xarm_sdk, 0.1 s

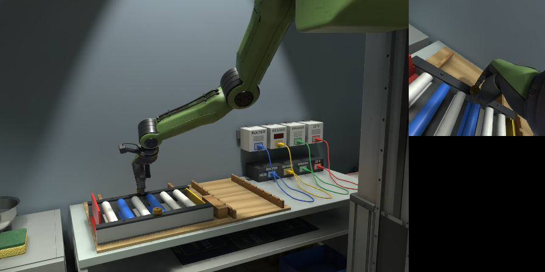R 380 -575 78, 0 0 -100, 14 -99 0, 13, tips 17 28 124, 15 68 125, 7 45 70, -10 41 62. Base. Camera 438 504 437, -24 -95 -18, -97 25 -3
arm.set_servo_cartesian([379.6, -574.7, 78.4, 180.0, 0.0, 8.2])
arm.set_gripper_position(118)
arm.move_thumb(16.8, 27.9, 124.1)
arm.move_index(14.7, 67.9, 125.5)
arm.move_middle(6.6, 44.6, 70.0)
arm.move_ring(-9.8, 41.2, 62.3)
base.move(0.0, 0.0, 0.0)

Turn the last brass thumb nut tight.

arm.set_servo_cartesian([379.7, -574.8, 78.4, 180.0, 0.0, 8.1])
arm.set_gripper_position(129)
arm.move_thumb(7.8, 27.9, 124.1)
arm.move_index(23.7, 67.9, 125.5)
arm.move_middle(6.5, 44.6, 69.1)
arm.move_ring(-9.8, 41.2, 62.4)
